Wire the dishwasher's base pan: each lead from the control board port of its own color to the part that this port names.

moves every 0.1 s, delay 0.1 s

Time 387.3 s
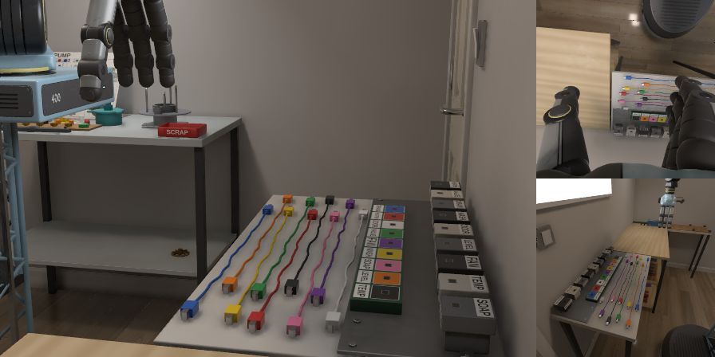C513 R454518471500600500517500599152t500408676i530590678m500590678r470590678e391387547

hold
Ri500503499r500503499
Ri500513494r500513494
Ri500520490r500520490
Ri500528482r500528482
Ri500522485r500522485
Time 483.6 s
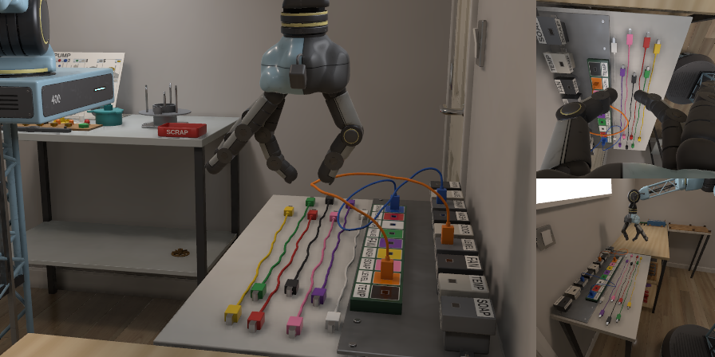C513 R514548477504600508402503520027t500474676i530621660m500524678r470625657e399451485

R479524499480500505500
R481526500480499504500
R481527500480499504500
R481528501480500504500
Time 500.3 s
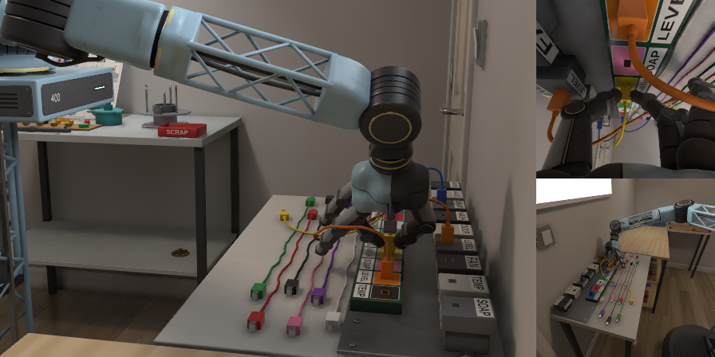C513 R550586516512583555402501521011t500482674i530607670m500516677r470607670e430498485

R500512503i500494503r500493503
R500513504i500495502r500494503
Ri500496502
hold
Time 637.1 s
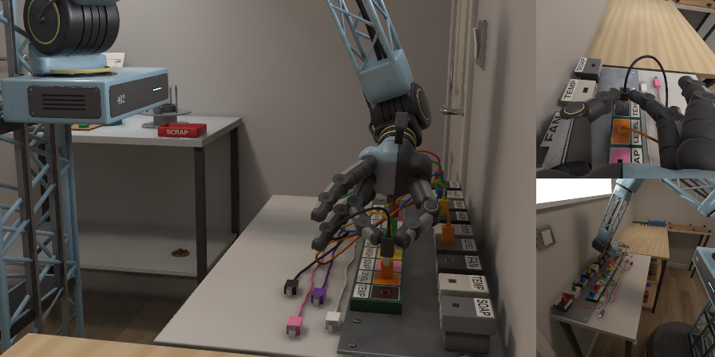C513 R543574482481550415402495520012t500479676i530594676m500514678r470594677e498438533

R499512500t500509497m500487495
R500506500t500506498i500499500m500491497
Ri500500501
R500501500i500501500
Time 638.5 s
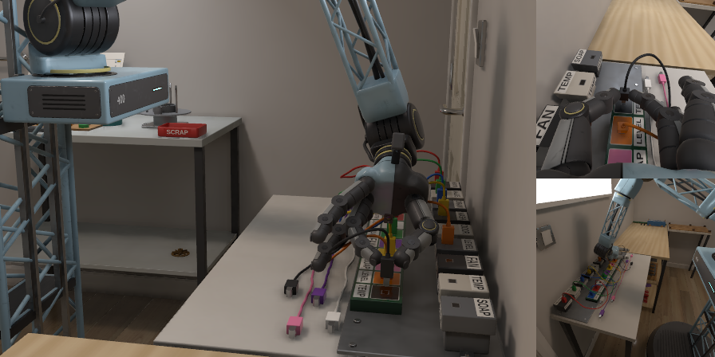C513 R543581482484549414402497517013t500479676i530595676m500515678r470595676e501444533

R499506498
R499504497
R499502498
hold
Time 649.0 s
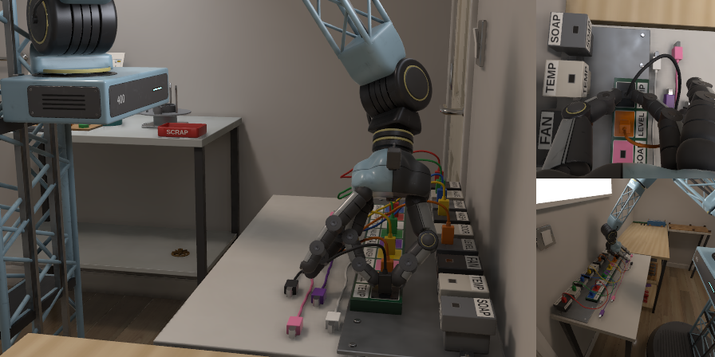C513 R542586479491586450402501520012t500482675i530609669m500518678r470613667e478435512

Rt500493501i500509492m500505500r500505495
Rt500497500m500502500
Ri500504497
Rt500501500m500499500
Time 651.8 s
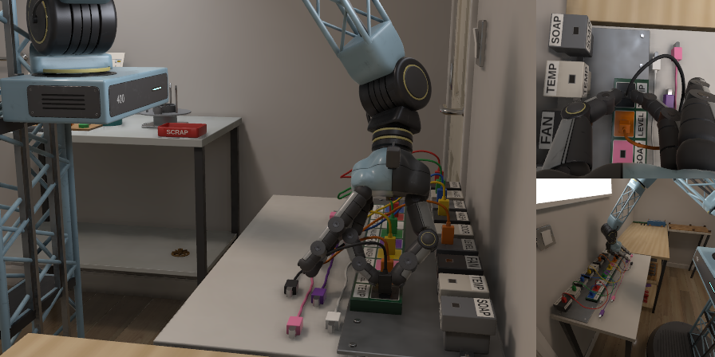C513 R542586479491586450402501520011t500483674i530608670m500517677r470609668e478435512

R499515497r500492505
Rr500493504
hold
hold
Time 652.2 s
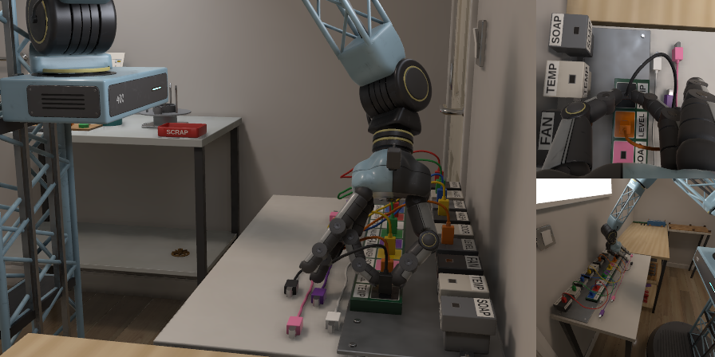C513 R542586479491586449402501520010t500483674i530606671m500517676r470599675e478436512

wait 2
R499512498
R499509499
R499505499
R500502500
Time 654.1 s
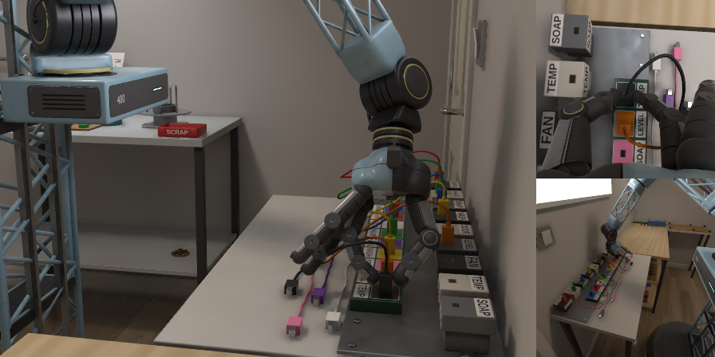C513 R542585479491586450402501520019t500478675i530621660m500520677r470617664e478435513

Rt500496501m500504501r500505495
Rt500499500m500500501
R500499501t500501500m500499500
R500497502
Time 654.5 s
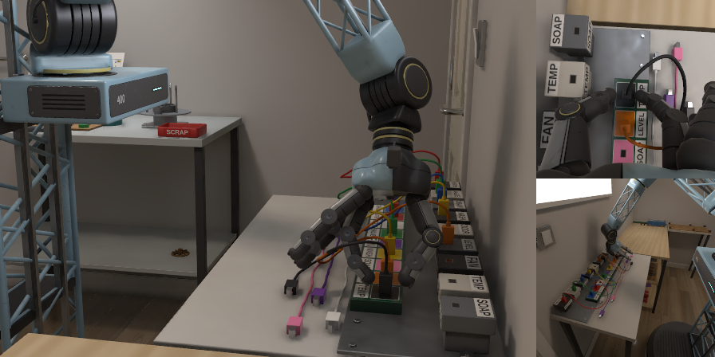C513 R542585479491586450402501520030t500472676i530624657m500526679r470624657e478435513

R501493504
R501487506
R502479508
R502472510
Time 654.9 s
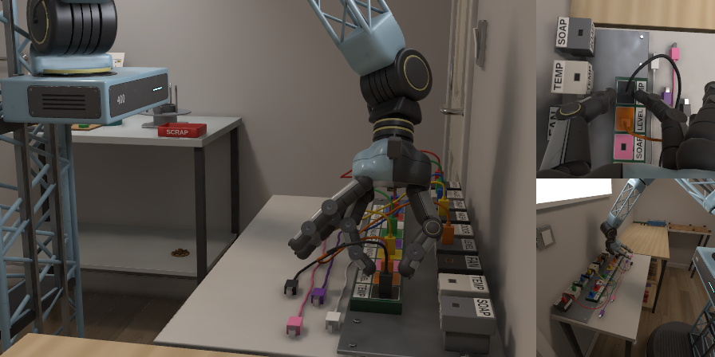C513 R543582480491586450402501520029t500473676i530624657m500525679r470624657e477432514

R501464510e486478509
R499459509
R495454507
R489451507499500501500
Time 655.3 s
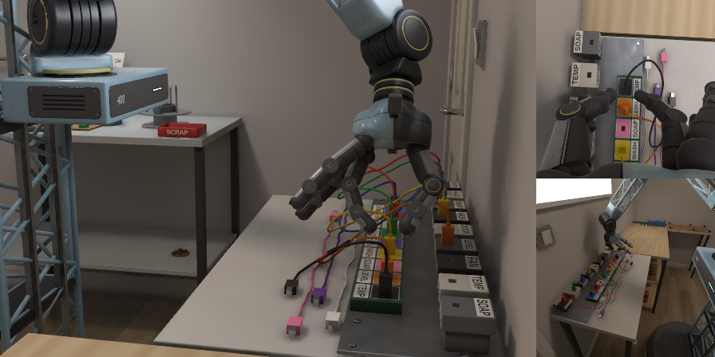C513 R543566484491586450402501520029t500473676i530624657m500525678r470625657e471423518

R482453509
R473458510498500501500
R466466512498500501500
R460477514497500501500
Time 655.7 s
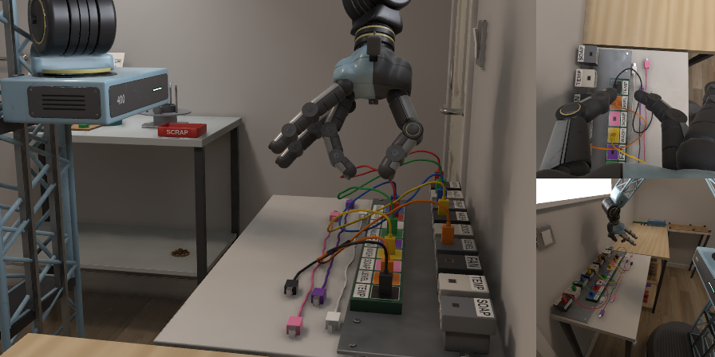C513 R534547488491585448402501519029t500473676i530624657m500525678r470625657e460408526

R457492515497500501500e479479517
R458508515497500502500
R462524514497500502500
R468536512497500501500
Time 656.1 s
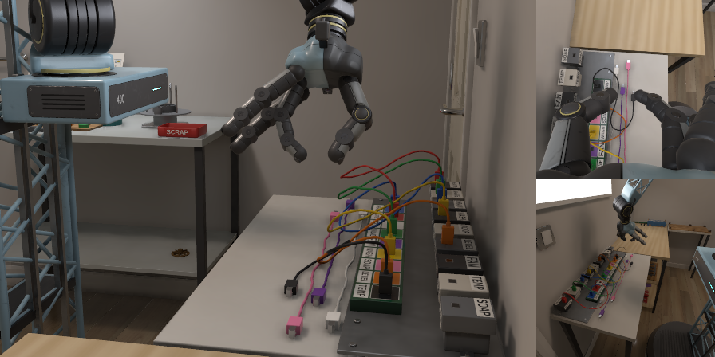C513 R517546494490582444402501518029t500473676i530624657m500525678r470625657e451399534

R471544511497500501500
R473547510497500502500e525525481
R476549509497500502500e528531477
R480550508498500501500e530535477
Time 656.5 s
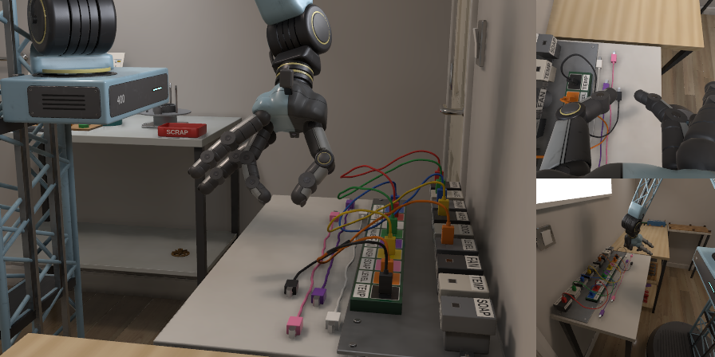C513 R505564498489580440402500518029t500473676i530624657m500525678r470625657e459405530

R487546506498500500500e530536479
R499539503e528535482
R511529500499500501500e523529487
R521518497
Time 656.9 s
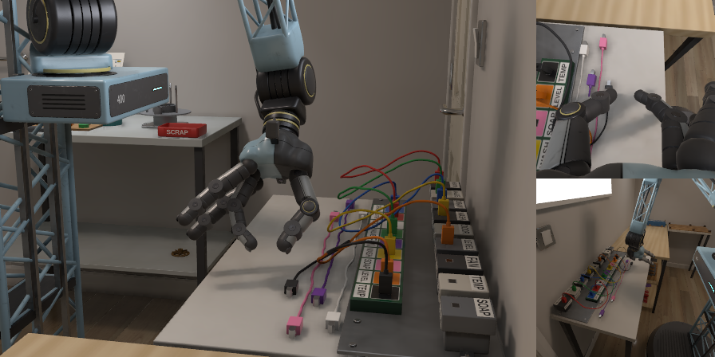C513 R501582500489578438402500518029t500473676i530624657m500525678r470625657e471419521

R522509496
R517503496
R511500498
R505500499
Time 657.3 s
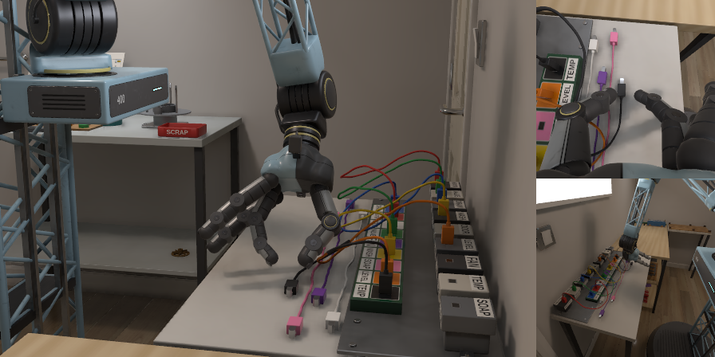C513 R509586499488578438402500518029t500473676i530624657m500525678r470625657e477426520

R501500500
hold
hold
hold
R498503497500499499500
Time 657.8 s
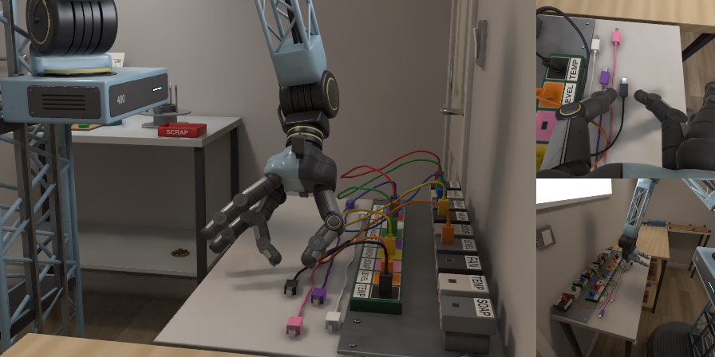C513 R510586499488578438402500518029t500473676i530624657m500525678r470625657e477426520

R496508494500498499500
R496512493500498500500
R497514494
R498511497500499500500
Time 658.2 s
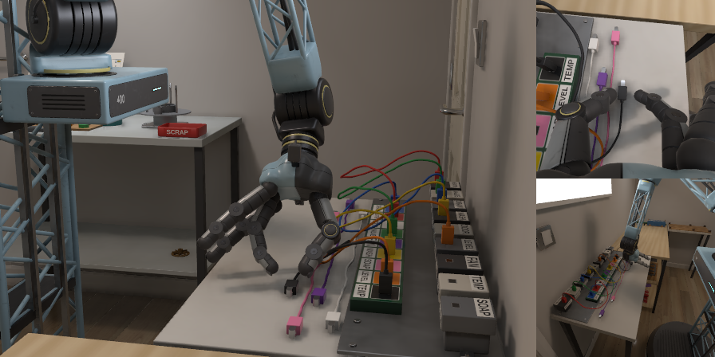C513 R509589496490578438401500516029t500473676i530624657m500525678r470625657e477428518

R498508499
R496504501
R494502501
R495502501
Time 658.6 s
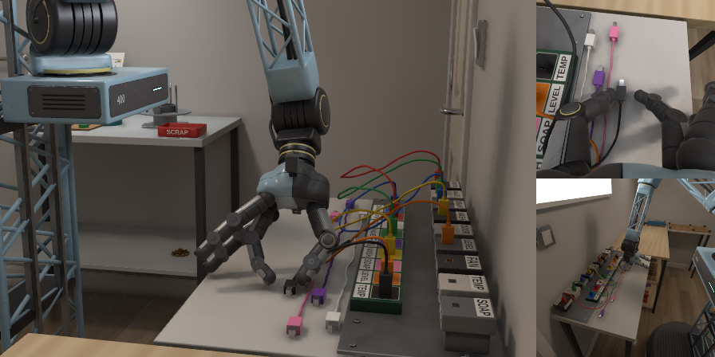C513 R507592496491578438401500515029t500473676i530624657m500525678r470625657e478431517

R497504500
R499505500
R500505500
hold
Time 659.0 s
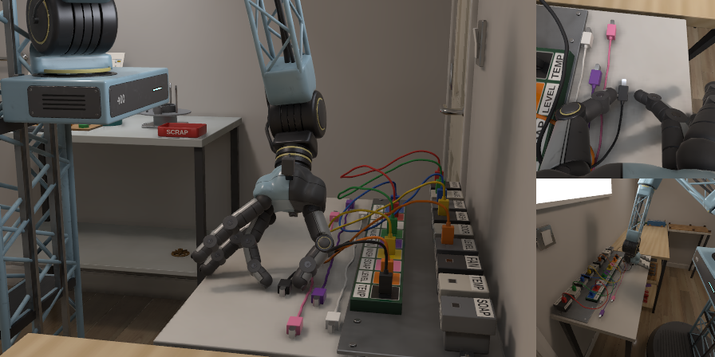C513 R506594496491578438401501515029t500473676i530624657m500525678r470625657e479432516

R500503500500500500500
hold
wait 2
Rt500503500m500496499
Rt500504500m500494499
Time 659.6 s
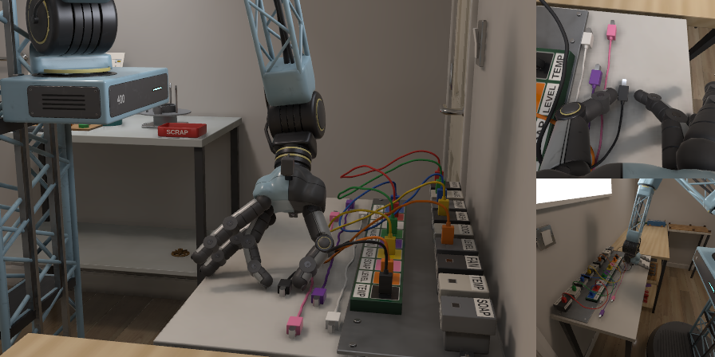C513 R507594496491577437401501515028t500474676i530624657m500525678r470625657e479432516

Rm500494500
Rt500504500m500496500
Rt500505500m500496500
Rm500495500
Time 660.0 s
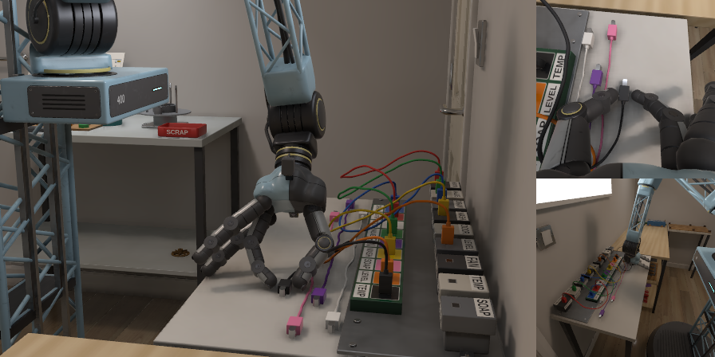C513 R507594496492577437401502515021t500475676i530624657m500519678r470625656e479432516

Rt500505500
Rt500506499m500495500
Rm500499500
R498503500t500504498i500500501m500496498r500499501
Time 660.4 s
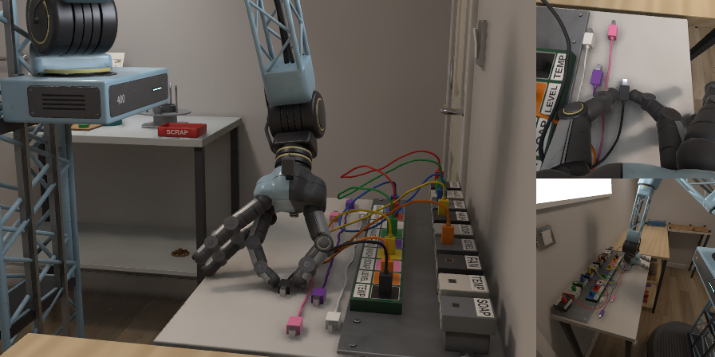C513 R507594496492577437401502515016t500476676i530624657m500516678r470625656e479432516

Rt500509497i500496504m500489495r500497503
Rt500513495i500493506m500482492r500494505
R498501500t500514495i500493506m500482492r500493506
R499498500i500492506m500483493r500492506
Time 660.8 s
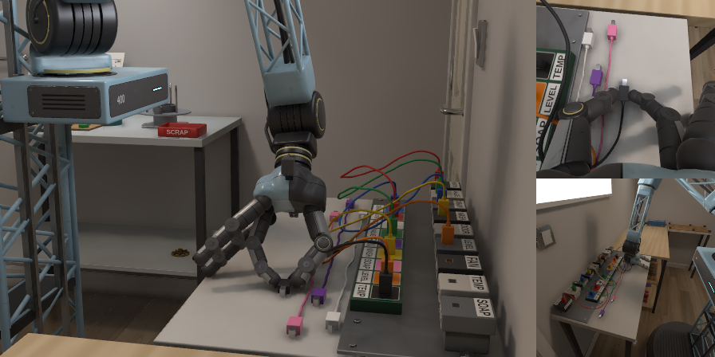C513 R507594496492577437401502515014t500477676i530623658m500514677r470624657e479432516

R500490499i500492506r500492506
R503480499502500500500i500492506r500492506
R505469498505500499500t500510496i500492505m500486494r500492505e474469506
R508459496507500498500t500507498i500492505m500491497r500492505e463460509
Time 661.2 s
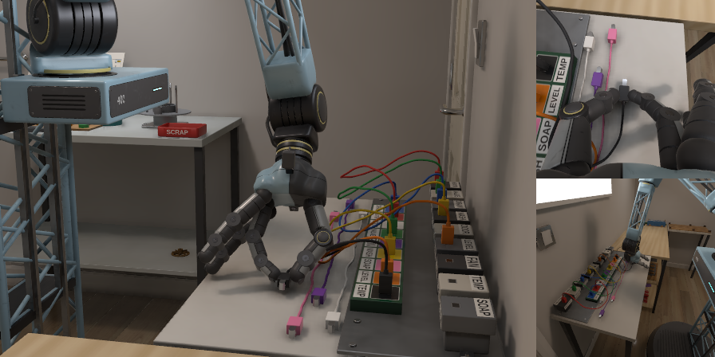C513 R507590496491578438401500515012t500478676i530612667m500514677r470615664e476428518

R510451495509500498500t500506498i500492505m500492497r500492505e457456513
R512447495511500498500t500507498i500492505m500490496r500493504e454456516
R513445494512500498500t500509497i500493504m500488495r500493504e452460515
R514445493513500497500t500510497i500496502m500486494r500494504e453466513
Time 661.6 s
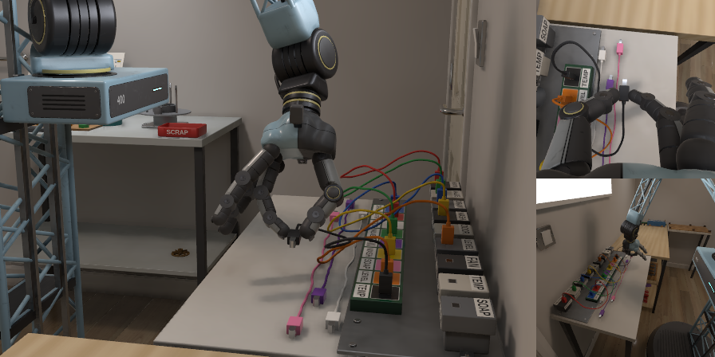C513 R511571495493585448401501515013t500478676i530603673m500514678r470606670e460411523

R515449492513500497500t500511496m500484493r500495503e456475507
R518454491514500497500t500512495i500498501m500482492r500495503
R522463488515500497500r500493503
R526472485517500496500i500498501
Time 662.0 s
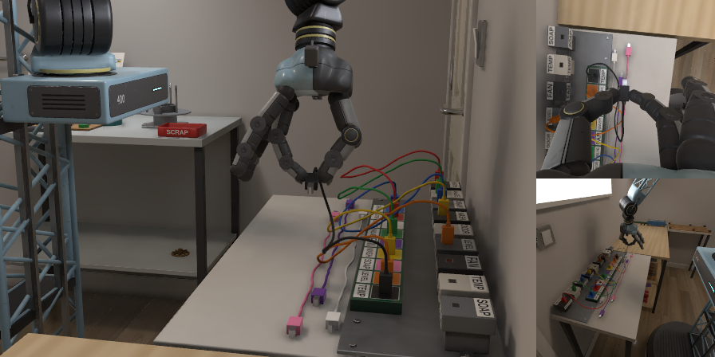C513 R517550492496593464401502515012t500478676i530599675m500514678r470600673e442400526

R529481483518500496500
R531486481519500496500
R531490481520500495500
R530493482520500495500
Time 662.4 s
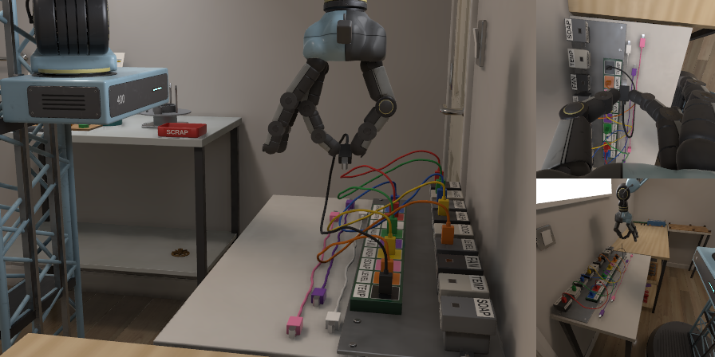C513 R529540486501599487401503516012t500479675i530597676m500514678r470595676e435407513

R526496482520500495500
R521500483520500496500
R516503484519500495500
R512505485519500495500
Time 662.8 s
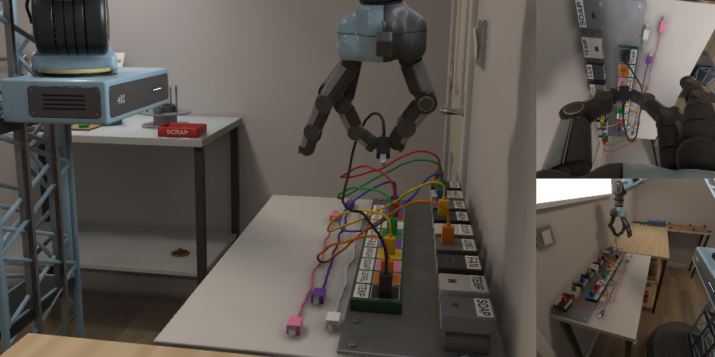C513 R540538480506599516402504517012t500479675i530597676m500514678r470594676e433424496

R511507486519500495500
R511508487520500495500
R511509487519500495500
R512511486519500496500
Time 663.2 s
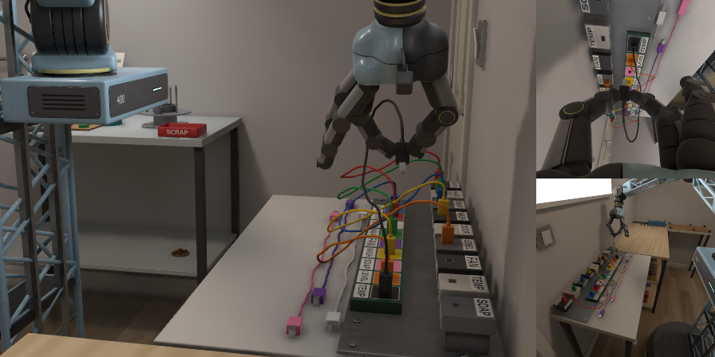C513 R544540475512592538402505518012t500479675i530597676m500514678r470594676e432443483

R514518486518500496500
R517528487516500496500
R519536487514500496500
R521542488512501497500
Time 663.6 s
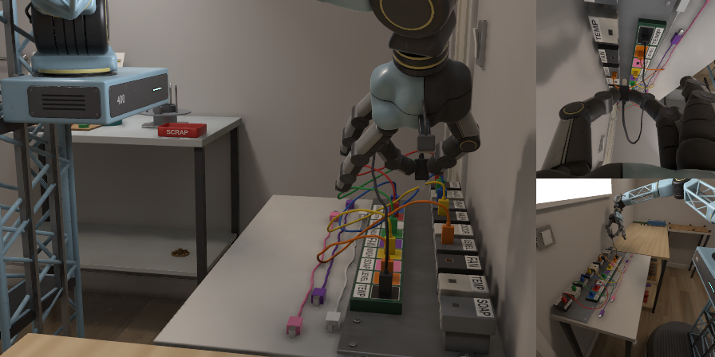C513 R551547469517576563402506519012t500479675i530597676m500514678r470594676e438466475

R520544490510501498500
R516540492507500498500e524560501
R510532495504500499500e516552501
R504526497502500499500e506537500
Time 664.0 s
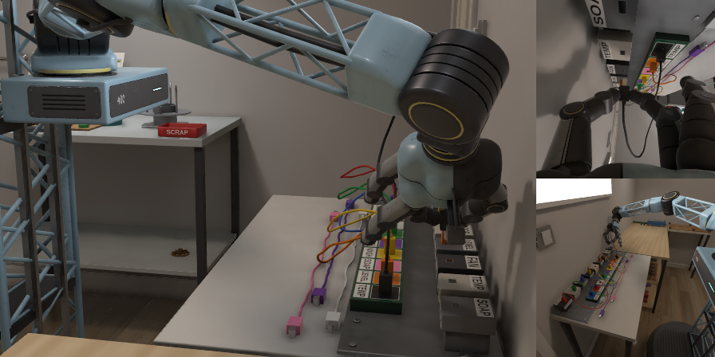C513 R558561465519566573402506520012t500479675i530597676m500514678r470594676e450492474

R502517500
R500510501t500508498i500499500m500487495
R501504501t500506498m500489496
R500502500t500504499i500499500m500492497
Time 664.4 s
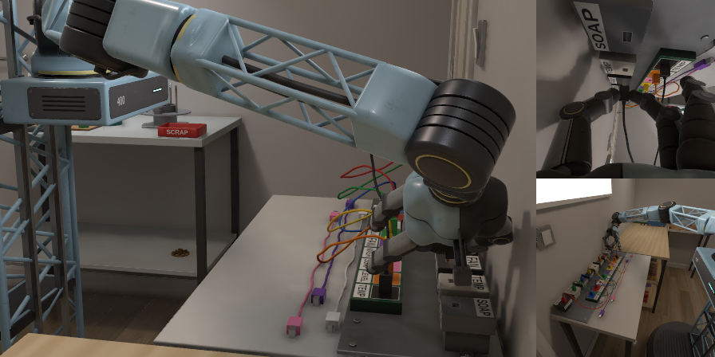C513 R560571464520563575402507520012t500479675i530597676m500514678r470594676e452502475

Ri500498500
Ri500499500e497509499
Rr500501500
hold
